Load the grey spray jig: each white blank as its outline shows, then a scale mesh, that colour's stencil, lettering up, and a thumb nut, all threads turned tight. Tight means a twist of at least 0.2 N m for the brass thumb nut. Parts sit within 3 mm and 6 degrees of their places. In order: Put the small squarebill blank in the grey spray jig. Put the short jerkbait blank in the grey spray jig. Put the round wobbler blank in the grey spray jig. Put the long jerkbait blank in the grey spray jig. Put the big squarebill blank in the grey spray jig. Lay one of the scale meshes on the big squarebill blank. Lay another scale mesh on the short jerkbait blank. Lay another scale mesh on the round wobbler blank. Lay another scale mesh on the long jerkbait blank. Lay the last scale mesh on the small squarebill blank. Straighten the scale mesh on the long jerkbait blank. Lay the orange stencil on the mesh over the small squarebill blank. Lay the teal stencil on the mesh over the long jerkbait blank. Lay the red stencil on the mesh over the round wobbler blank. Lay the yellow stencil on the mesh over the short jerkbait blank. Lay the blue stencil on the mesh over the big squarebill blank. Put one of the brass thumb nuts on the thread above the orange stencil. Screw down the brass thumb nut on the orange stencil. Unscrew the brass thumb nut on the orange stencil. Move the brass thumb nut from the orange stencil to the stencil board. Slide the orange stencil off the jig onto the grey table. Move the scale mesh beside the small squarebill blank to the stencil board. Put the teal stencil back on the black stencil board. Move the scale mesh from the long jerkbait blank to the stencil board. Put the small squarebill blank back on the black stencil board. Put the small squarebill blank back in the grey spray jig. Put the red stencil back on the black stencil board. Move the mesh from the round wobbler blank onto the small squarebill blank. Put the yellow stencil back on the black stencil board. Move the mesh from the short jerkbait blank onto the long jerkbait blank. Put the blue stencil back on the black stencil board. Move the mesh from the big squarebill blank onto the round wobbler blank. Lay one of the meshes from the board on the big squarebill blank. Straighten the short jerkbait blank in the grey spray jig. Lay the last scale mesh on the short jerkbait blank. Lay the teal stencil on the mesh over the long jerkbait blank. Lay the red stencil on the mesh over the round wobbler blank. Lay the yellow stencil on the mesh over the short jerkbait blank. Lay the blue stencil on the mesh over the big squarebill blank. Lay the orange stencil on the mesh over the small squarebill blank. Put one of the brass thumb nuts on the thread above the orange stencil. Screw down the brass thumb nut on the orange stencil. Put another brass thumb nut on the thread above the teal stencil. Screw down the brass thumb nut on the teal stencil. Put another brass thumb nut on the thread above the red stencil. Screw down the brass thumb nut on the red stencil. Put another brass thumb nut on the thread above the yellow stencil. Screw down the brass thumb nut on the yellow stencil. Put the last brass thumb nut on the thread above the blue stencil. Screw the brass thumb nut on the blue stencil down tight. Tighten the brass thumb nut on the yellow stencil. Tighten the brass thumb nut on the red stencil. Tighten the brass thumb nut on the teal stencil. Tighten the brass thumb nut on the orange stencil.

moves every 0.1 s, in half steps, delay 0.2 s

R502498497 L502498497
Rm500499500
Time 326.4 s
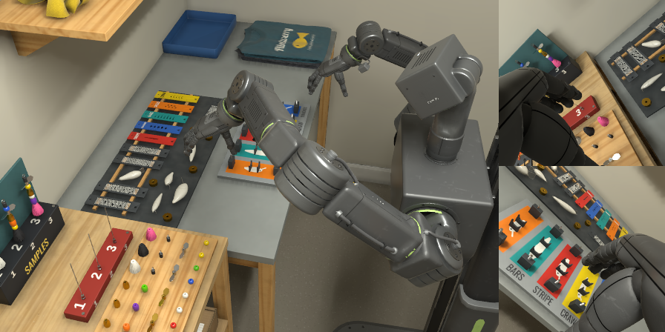C542 R552729580500600500402500519081t513490603i518589604m503590605r489590602l476588586e641719575 L473702488500600500598500480081t513510603i518411604m503410605r489410602l476412586e520654410

Ri498500500m500484499r500491501l500498501
Ri496500500m500463488r500464495l502480506
R501498498i496500500m501453468r502446473l505455497
Ri497500500m502464463r502456456l506448473
Rm501484473l503467461
Rm501496488l502489470
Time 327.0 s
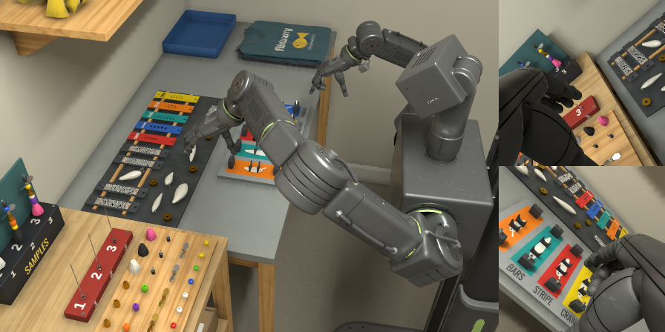C542 R552729580500600500402500519063t513490603i514589604m504541578r491536578l481543583e641719575 L473702488500600500598500480081t513510603i518411604m503410605r489410602l476412586e520654410

Rm500499494l500500486
Rm500500496r500501496l501500495
R498502503500498500500l500501497 L504502488
R490510510500494500500r500501497l500500499 L506508475
R478522523500486500500l500500499e482504511 L509516447500498500500
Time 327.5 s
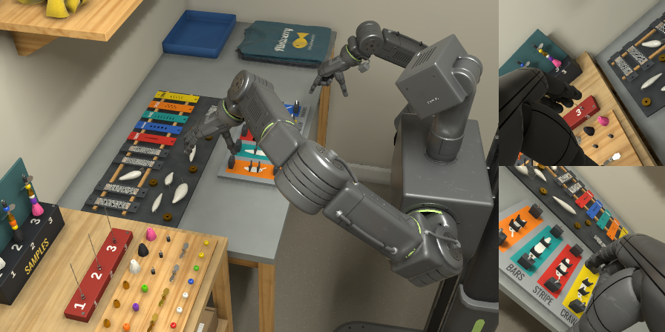C542 R552729580500600500402500519061t513489603i513589604m505537563r491534557l482532551e641719575 L473702487500600500598500480081t513510603i518411604m503410605r489410602l476412586e520654410

R466532537502476501500e474510515 L514526416
R453542550502464501500t500506501i500495501e458514524 L520534385500496500500
R447550558502454501500t500511501i500489501e447508528 L523542363500494500500
R445554561502450501500t500512501i500488501e440506531 L527546351500492500500
R446552560502454501500e438496531 L528550347498492499500
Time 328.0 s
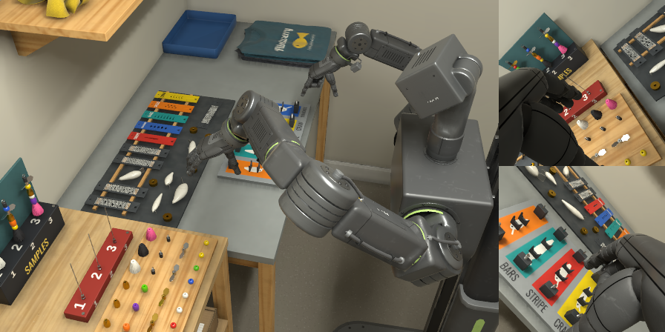C542 R544737589500600499400500499053t513495604i513583605m505537563r491534556l482533550e635720579 L476708470499600500598501483081t513510603i518411604m503410605r489410602l476412586e522654393

R455544551502464501500t500514501i500486501m500500498r500500499l500500499 L529550345498492499500
R466530540503476502500t500502500i500497500m500499500r501500500l501500500 L529550345500492497500
R479518525503486502500t500504500i500496500r501500500 L530550344500492497500e559574365
Rt501519497i501482497m500500499r500500499l500501499 L530550344498492499500e569588369
Rt500499500i500501500m501500500r499500500l500500501 L529550345498492499500e574620373
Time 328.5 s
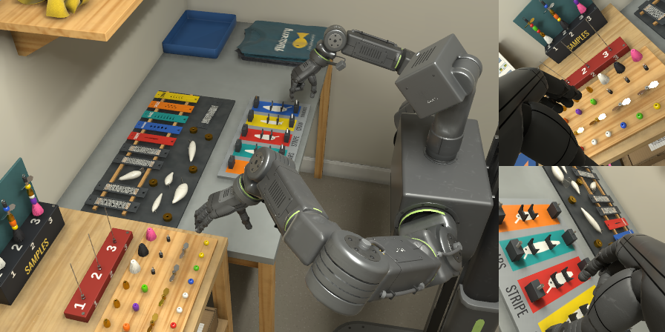C542 R534746599500600500403500475035t513506605i513571606m505536562r492534555l482533550e624719584 L482719437500600501599500488081t513510603i518411604m503410605r489410602l476412586e532665363

Rt500496500l500500501 L528550347498490499500e580648380
Rm500500501r500500501 L527552349e589672399
L526550353498492499500
Re499500502 L526548360498492499500e607652445
L524544366e613618464
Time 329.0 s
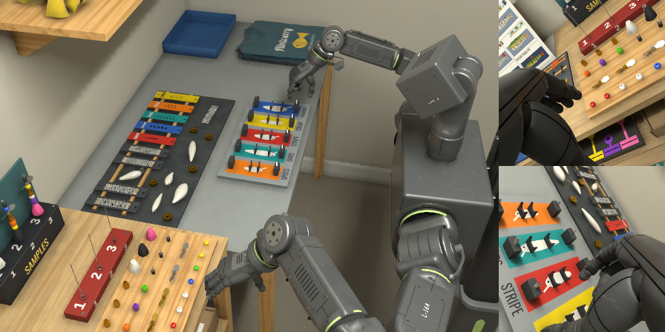C542 R534746600499600500404500474034t513507605i513572606m505536562r492534556l482533550e624718584 L488730405500600501600500494081t513510603i518411604m503410605r489410602l476412586e551696338

L523538381496494499500e605576478
L517528406e583542489
L512518439e555518493
L506508468
hold
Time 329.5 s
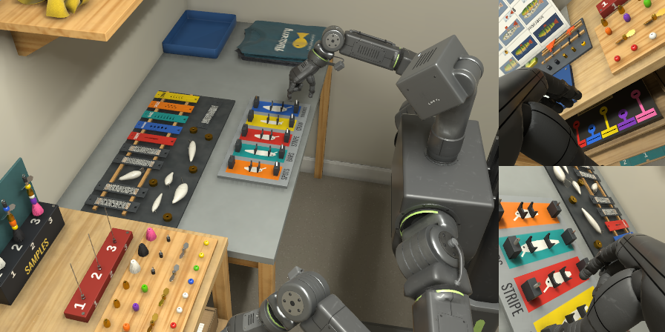C542 R534746600499600500404500474035t513507605i513572606m505536562r492534556l482533550e624718584 L492737383500600500600500497081t513510603i518411604m503410605r489410602l476412586e570713334

hold
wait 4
R502498497
L503498500
hold
hold
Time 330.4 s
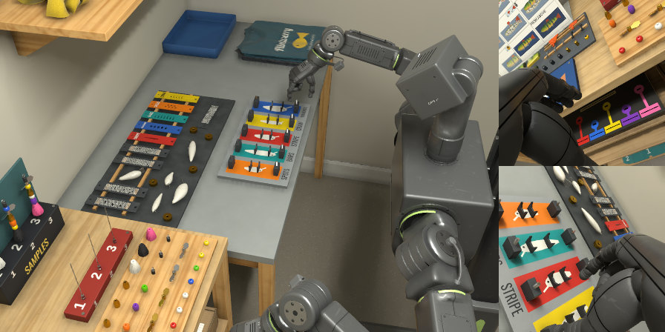C542 R534746599499600500404500474035t513507605i513572606m505536562r492534556l482533550e624719584 L492737381500600500600500497081t513510603i518411604m503410605r489410602l476412586e572713333

hold
R503494500 L501496498
R503482500e500480500 L501484498e500484500
R503464500e500462500 L501464498e500466500
R501448498e499446502 L501448498e500450500
R501440498e497446500 L503440500e498446499
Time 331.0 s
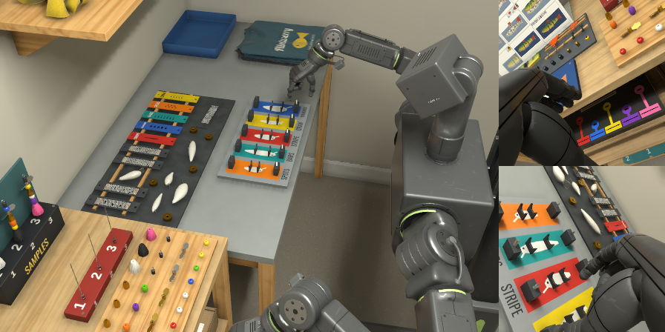C542 R534743599500600500404500474035t513507605i513572606m505536562r492534556l482533550e624716584 L492735381500600500600500497081t513510603i518411604m503410605r489410602l476412586e572711334

R501442498e497446500 L503442500e500446500
R503452500e500446500 L503452500e503446500
R503470500 L501470498
hold
hold
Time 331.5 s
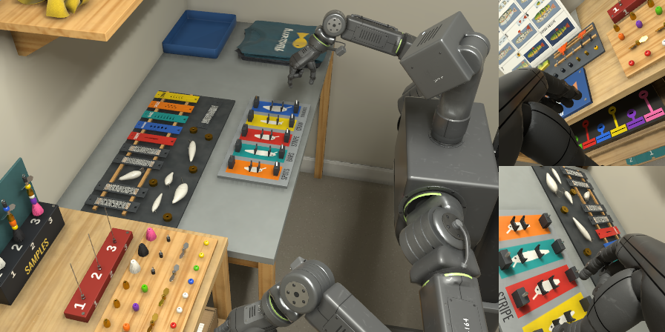C542 R534733599500600500404500474035t513507605i513572606m505536562r492534556l482533550e624705584 L493724381500600500600500497081t513510603i518411604m503410605r489410602l476412586e572700333

hold
hold
B500498502
B501490508
B503478517
R502502507498500499500 B505466527
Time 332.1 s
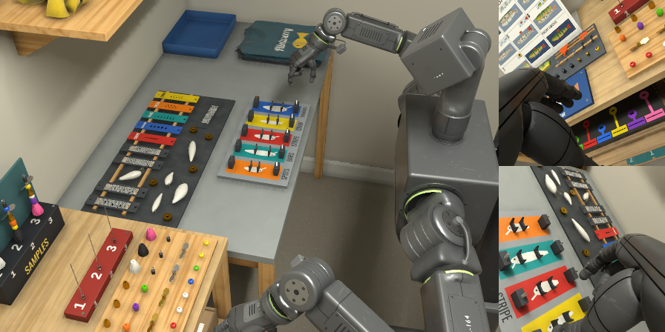C542 R533732599500600501404500473035t513507605i513572606m505536562r492534556l482533550e623705586 L493724381500600500600500498081t513510603i518411604m503410605r489410602l476412586e573699335

B507455535
B508448540
B509444544
B510443545
B509445543
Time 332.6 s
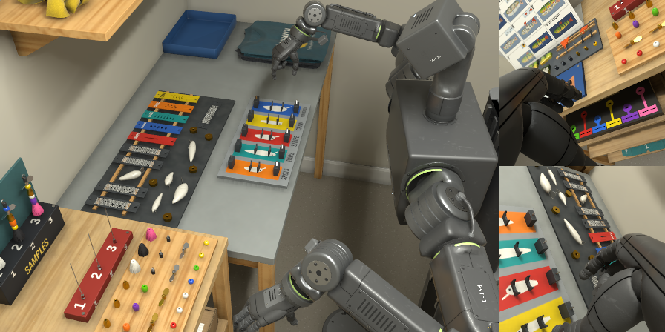C542 R517732613500600500408500462035t513507605i513572606m505536562r492534556l482533550e606704613 L504723391500600500599500510081t513510603i518411604m503410605r489410602l476412586e590699357

B508450539
B507458533
B505468525
B502480516
hold
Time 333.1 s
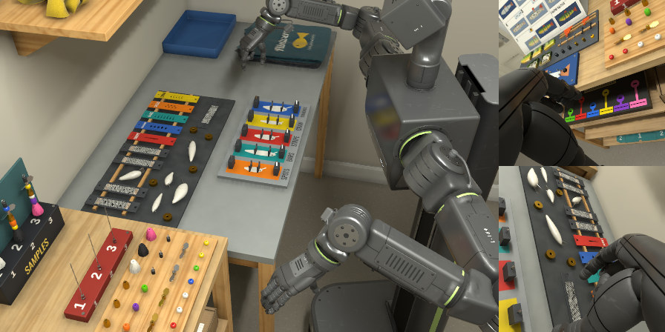C542 R495733626500600500414500448035t513507605i513572606m505536562r492534556l482533550e584704637 L514723405500600499597500525081t513510603i518411604m503410605r489410602l476412586e604699381

hold
hold
hold
hold
L501498506
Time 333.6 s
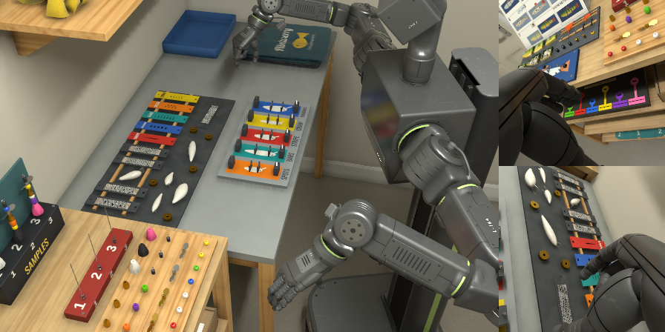C542 R493732626500600500415500447035t513507605i513572606m505536562r492534556l482533550e583704638 L516724405500600500596500527081t513510603i518411604m503410605r489410602l476412586e606699383

hold
hold
hold
hold
R502504501498504499500
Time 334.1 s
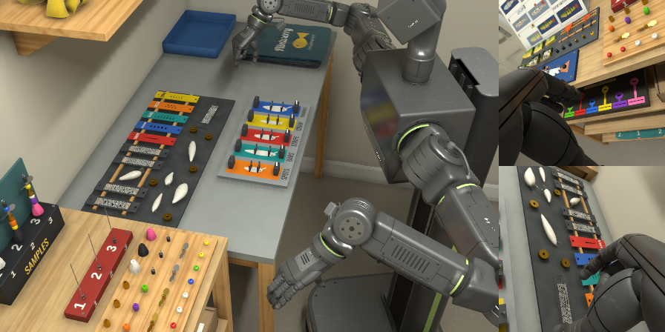C542 R492732627500600500415500447035t513507605i513572606m505536562r492534556l482533550e583704639 L516723406500600500596500526081t513510603i518411604m503410605r489410602l476412586e606699383

R502512504495508496500
R502520504491514496500e500516497
R500528503488518493500e499528494
R497538500482524491500e496538492
R495548496478528489500e493546490
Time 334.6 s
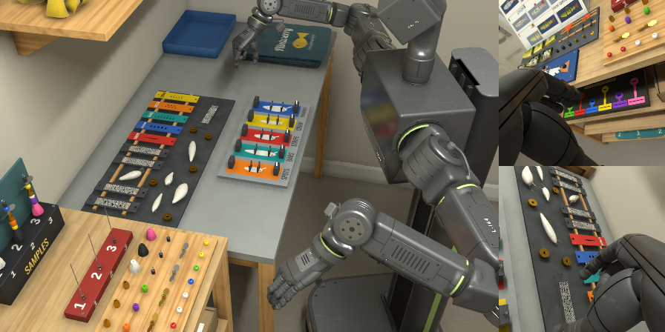C542 R492734627502600497413500451035t513507605i513572606m505536562r492534556l482533550e583706638 L516724406500600500596500526081t513510603i518411604m503410605r489410602l476412586e606699383

R491560488475532487500e489550487
R484568478470536483500e482556484
R474572464469536482500e473562480
R463576446465536480500e461566476
R452576427465534477500e450568471
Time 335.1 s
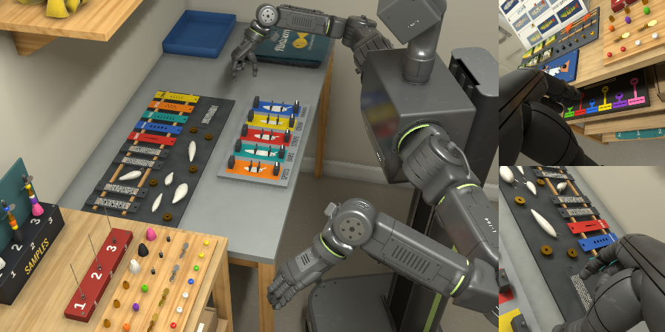C542 R490746624510597477404503472035t513507605i513572606m505536562r492534556l482533550e580717635 L516723406500600500596500526081t513510603i518411604m503410605r489410602l476412586e606699383

R440574406466530475500e436566465
R430566386468528476500e422562460
R421554368471524476500
R415540353475520477500
R411524340482516477500e387528447
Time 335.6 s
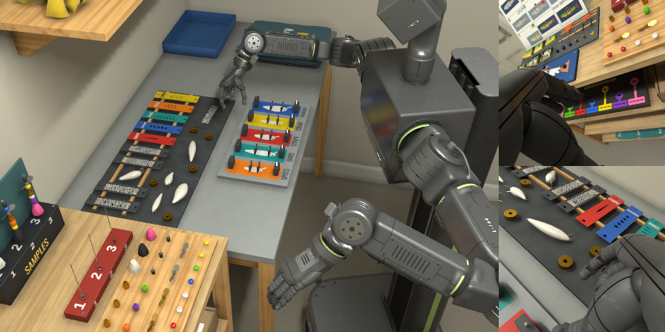C542 R479762605518585451402517493035t513507605i513572606m505536562r492534556l482533550e566731628 L516723406500600500596500527081t513510603i518411604m503410605r489410602l476412586e606699383

R410508335490512480500e381510445
R415498336502508484500e379490446
R422494346514504491500e381474445
R433492364528500499500e390460447
R441490385537496507500e398448450
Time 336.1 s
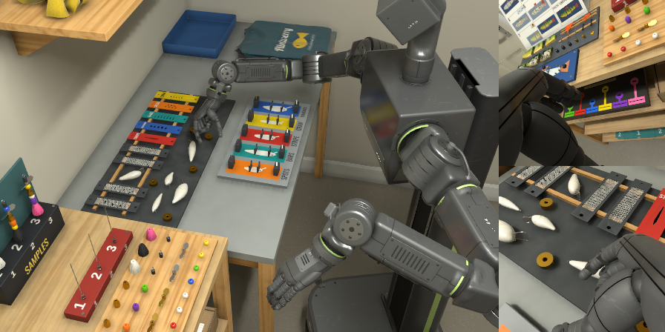C542 R460766571527577442406533500035t513507605i513572606m505536562r492534556l482533550e540733616 L516724406500600500596500527081t513510603i518411604m503410605r489410602l476412586e606699383

R444484407542496514500e408440453
R446478428543498519500e419434455
R449472448543498522500e431432459
R452468464541500525500e440430463
R454464478540500527500e451432469
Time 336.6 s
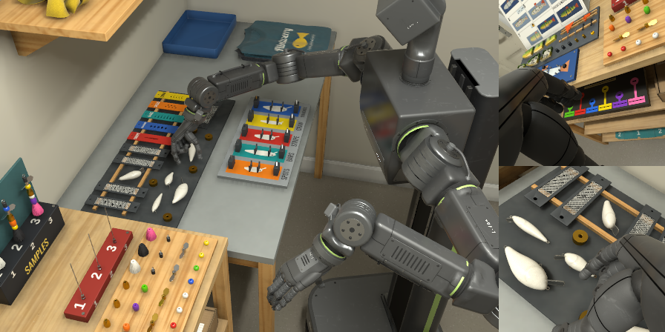C542 R447764549522592466404526507035t513507605i513572606m505536562r492534556l482533550e521720605 L516724406500600500596500527081t513510603i518411604m503410605r489410602l476412586e606699383

R457462491535502526500e460434473
R462462497529502524500e468440476
R468466504525502521500e475450479
R474470505520502517500e483460485
R481478506515500513500e488472489
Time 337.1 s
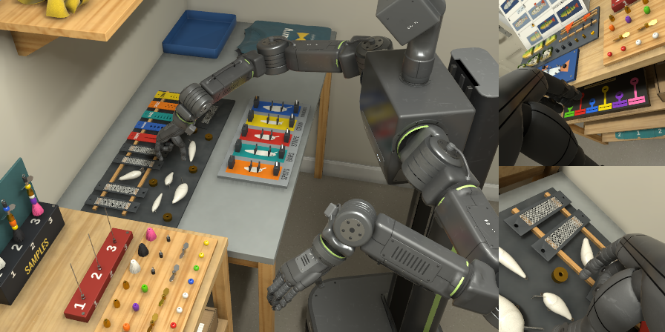C542 R437757546504600492401505512035t513507605i513572606m505536562r492534556l482533550e513707600 L516724406500600500596500527081t513510603i518411604m503410605r489410602l476412586e606700383

R489486505508500509500
hold
R500496503
hold
hold
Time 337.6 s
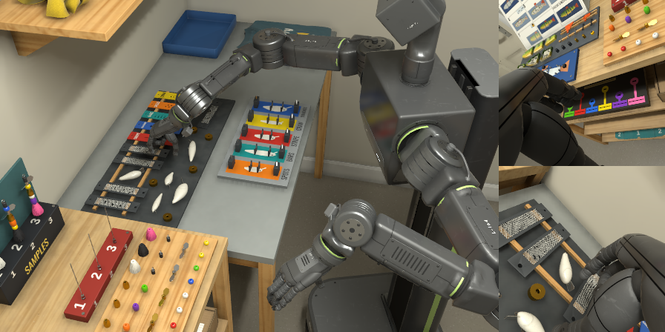C542 R433754547496600500401496512035t513507605i513572606m505536562r492534556l482533550e511703598 L516724406500600500596500527081t513510603i518411604m503410605r489410602l476412586e606700383

hold
hold
hold
R502498504
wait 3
R503510502t500503500i500497500
R503522502t500509500i500492500
R502546501t500505500i500496500
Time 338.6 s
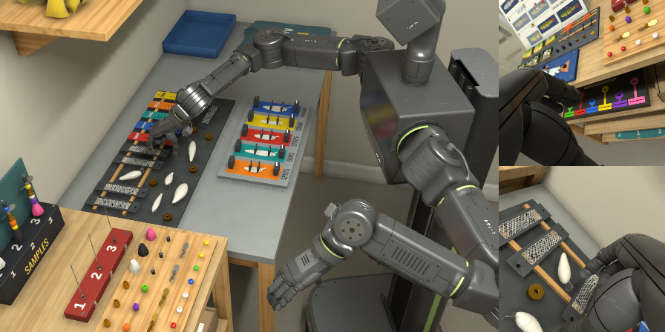C542 R433754547496600500401496512035t513507605i513572606m505536562r492534556l482533550e512703599 L516724406500600500596500527081t513510603i518411604m503410605r489410602l476412586e606700383

R503566500t501520497i501481497m500500498r500500498l500500498
R503580500t500501500i500497500m500501500r500500499l500500499
R503582502t500502500i500497500m500500501
R503566502t499496501i499505501m500500501r500500501l500500501
R503546502
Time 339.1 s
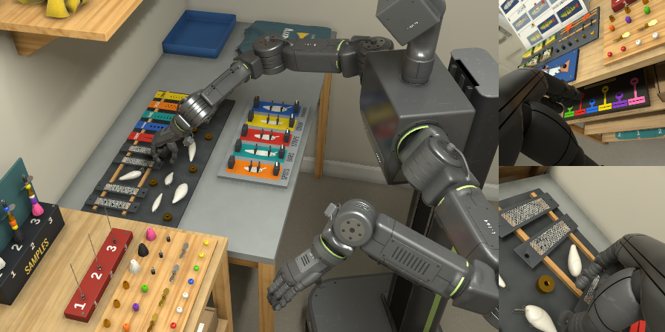C542 R433766547497600500401497512016t513520604i513559605m505537562r492534555l482533549e512710597 L516724406500600500596500527081t513510603i518411604m503410605r489410602l476412586e606700383

R502524501
R502510501
hold
hold
hold
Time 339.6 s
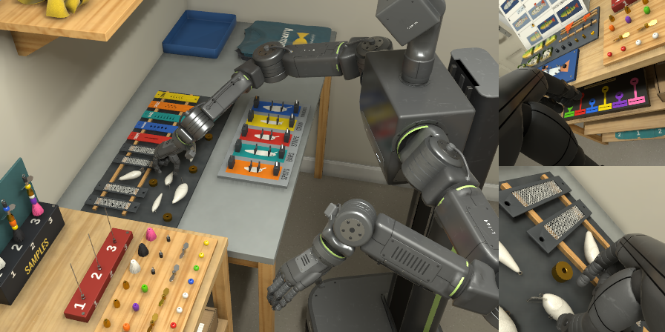C542 R433774547497600500401497512020t512517605i513562606m505537562r492534556l482533550e512713596 L516724406500600500596500526081t513510603i518411604m503410605r489410602l476412586e606700383

R502502504
R502506507
R501514508e498500496
R501518506
R500524503
R502528501
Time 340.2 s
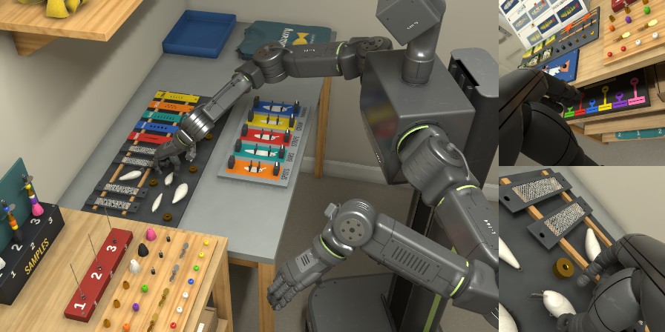C542 R433776548496600500401497512020t512517605i513562606m505537562r492534556l482533550e512713595 L516724406500600500596500526081t513510603i518411604m503410605r489410602l476412586e606700383

R503526500
R503520502t500505500i500496500
R503512502t500507500i500494500
Rt500507500i500494500
Rt500506500i500494500
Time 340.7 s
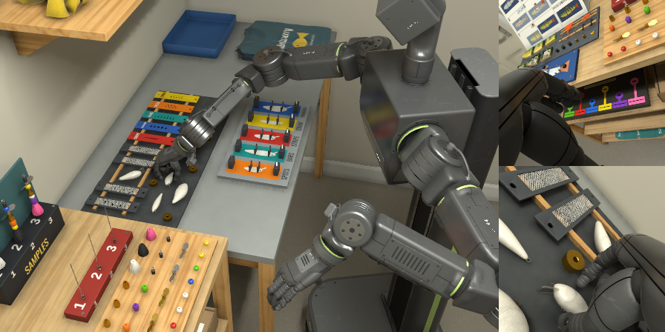C542 R433781548497600500401497512015t512520605i513559606m505537562r492534556l482533550e512715594 L516724406500600500596500526081t513510603i518411604m503410605r489410602l476412586e606700383

Rt500505500i500494500
Rt500502499i500498499
Rt501506498i501494498m500500499r500500499l500500499
Rt501510497i502490497m500500497r500500497l501500498
Rt501513496i502488496
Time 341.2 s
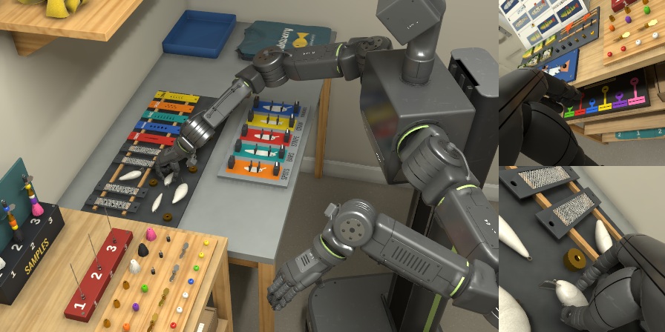C542 R433781548497600500401497512009t512524605i513555605m505537562r492534555l482533550e512715594 L516724406500600500596500527081t513510603i518411604m503410605r489410602l476412586e606700383

Rm500500497l501500498
Rm500500497r500500498l501500498
R502492501r500500498
R502478501i501488497m500500497r500500498l500500498
R508456503497492500500
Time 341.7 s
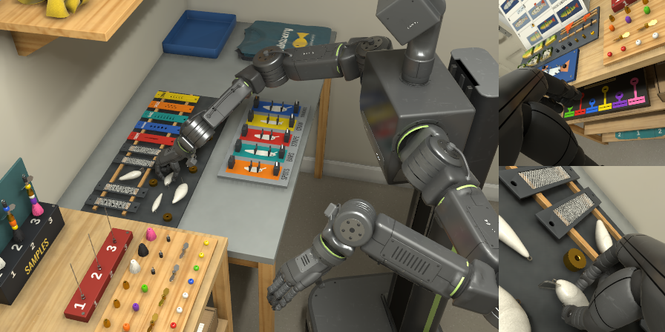C542 R433781548497600500401497512007t512526604i513554605m505537558r492534552l483533547e512715594 L516724406500600500596500526081t513510603i518411604m503410605r489410602l476412586e606700383

R518436506498480499500m500500498r500500498l500500498
R538428508498464499500m500500498r500500498
R562432511500452500500e536454576
R582446513498442499500
R592462513500436497500m500501498r500501499l500501499
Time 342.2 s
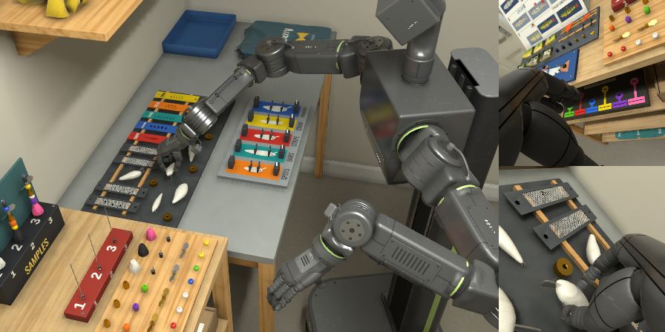C542 R438769549497600499400497495007t512526604i513554605m505537554r492533549l482533544e516709604 L516724406500600500596500526081t513510603i518411604m503410605r489410602l476412586e606700383

R593474511500432497500
R593484511500430497500
R591490512500430497500
R591494512500430497500r499501499l500501499
R589496511500430497500
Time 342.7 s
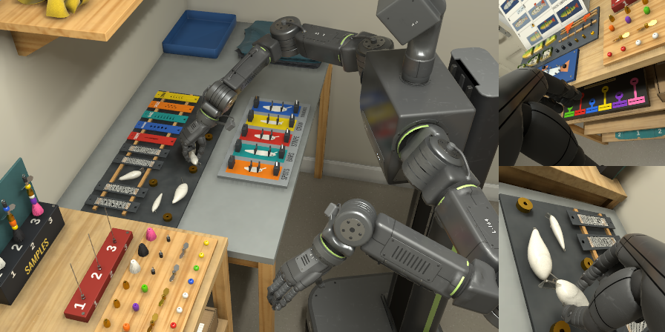C542 R458763552498600498414498449008t512526604i513554605m505538552r492534548l482534544e527703619 L516724406500600500596500526081t513510603i518411604m503410605r489410602l476412586e606699383

R589498511500428497500
R592500510501428496500
R593500511501430496500
R599500511501432498500
R602502513501434498500
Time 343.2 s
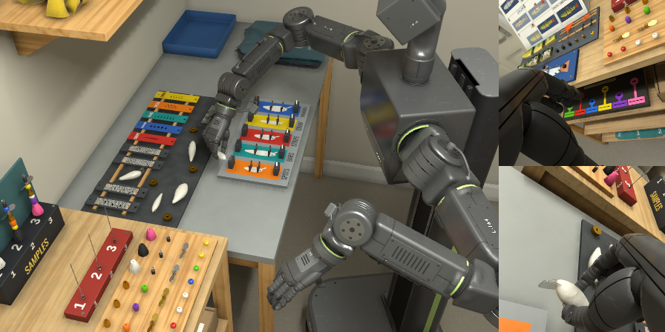C542 R477763554501600499451500413008t512526604i513554605m505538552r491535547l482535543e537701627 L516724406500600500596500526081t513510603i518411604m503410605r489410602l476412586e606699383

R599508511501440498500
R587518510500452497500e527496515
R564528507500466497500
R538534506501480498500
R518530503501490498500
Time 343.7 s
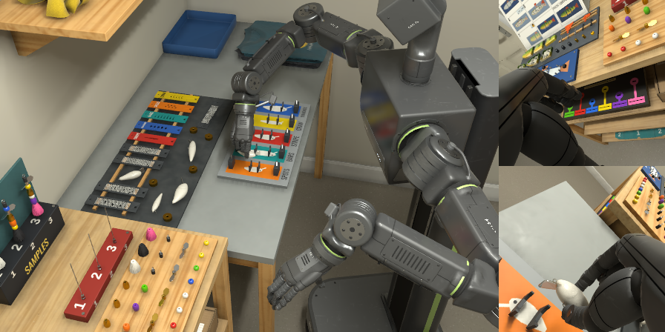C542 R495766556501600500488500401008t512526604i513554605m505538552r491535547l482535543e544700631 L516723406500600500596500526081t513510603i518411604m503410605r489410602l476412586e606699383

hold
hold
hold
hold
hold
hold
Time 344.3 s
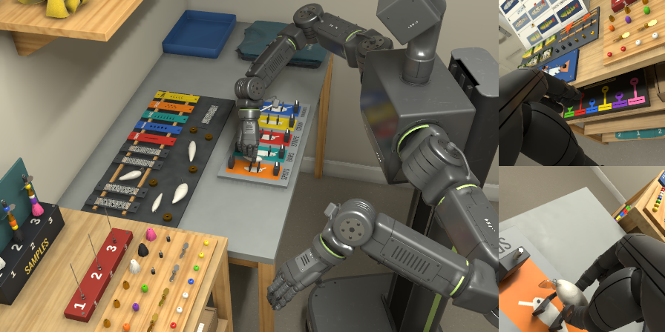C542 R497769557502600501493501400008t512526604i513554605m505538552r491535547l482535543e544701631 L516724406500600500596500527081t513510603i518411604m503410605r489410602l476412586e606699383

R500498500
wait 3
R502504504500496500500
R502506507502494501500
R502508507
R504506505
R503512502
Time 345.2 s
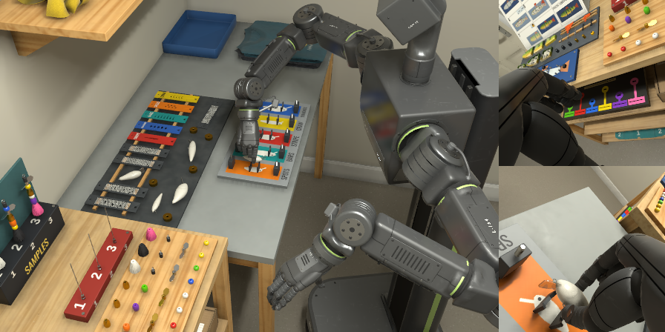C542 R497770557501600502495502400008t512526604i513554605m505538552r491535547l482535543e543702630 L516724406500600500596500527081t513510603i518411604m503410605r489410602l476412586e606699383

R503518502
R502524501
R502524501
R500522500
R502516501
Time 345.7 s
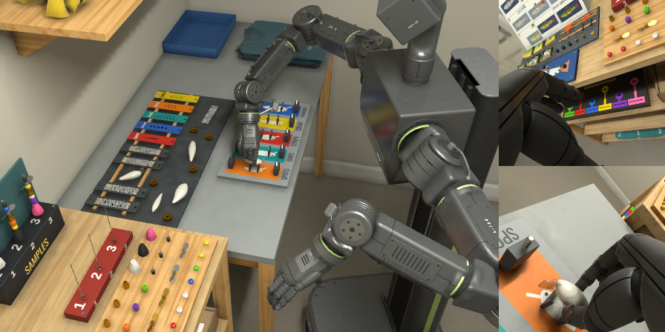C542 R497774558501600502495502400008t512526604i513554605m505538552r491535547l482535543e543703630 L516724406500600500596500527081t513510603i518411604m503410605r489410602l476412586e606699383

R502510501
Rt501508498i502490497r500501499
Rt500503499i500497499r500501500
R502500501498500499500t500499500i500501500r500499500
Rt500499500i500502500r500499500
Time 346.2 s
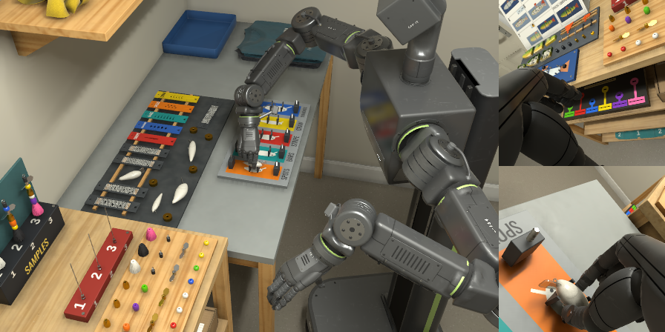C542 R497776558501600502495502400009t512525604i513554605m505538552r491536547l482535543e542704630 L516724406500600500596500526081t513510603i518411604m503410605r489410602l476412586e606699383

Rt500498500i500502500
R501500498t500498500i500502500
Rt500494500i500505500m500500502r500500501l500500501
Ri500505500m500499505r500499503l500499503
Rm500498506
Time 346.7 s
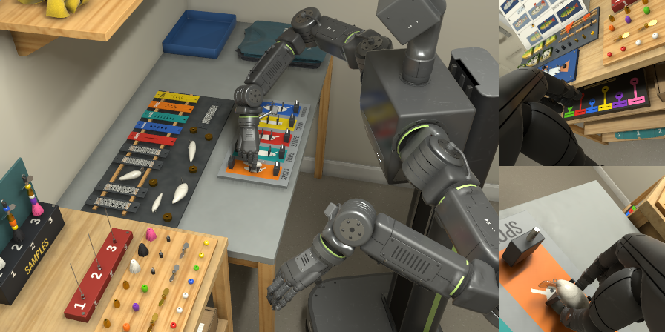C542 R497777558502600501495501400014t512522604i512558605m505538553r491535547l482535543e542704629 L516724406500600500596500526081t513510603i518411604m503410605r489410602l476412586e606699383

Rt500498500m500499506r500499505l501499505
R502492501t500501500i500498500m500500505r500500504l500500503
R502478501
R494460498500506500500r500500503l500500501
R482444491500516500500m500500501r500500502l500500501
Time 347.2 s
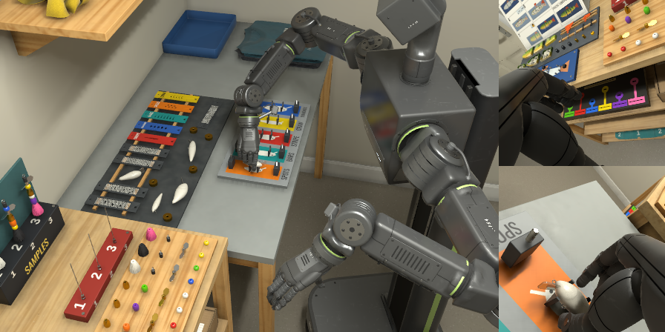C542 R497775558502600501495501400017t512519604i513560605m505536561r492534553l482534548e543704630 L516724406500600500596500527081t513510603i518411604m503410605r489410602l476412586e606699383

R460442480500528500500
R435448470500542500500l500500501
R417462461499552502500e453492473
R409476458499558502500e448492469
R410486457498562503500
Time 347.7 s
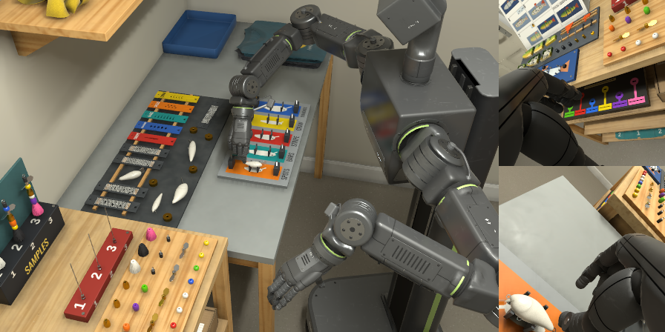C542 R487765553502600501473501404017t512519604i513560605m505536562r492534555l482534549e539701628 L516724406500600500596500527081t513510603i518411604m503410605r489410602l476412586e606699383

R412492458498564503500
R415496460498566503500
R416496458499568504500
R418498460499568504500
R417500461499568504500
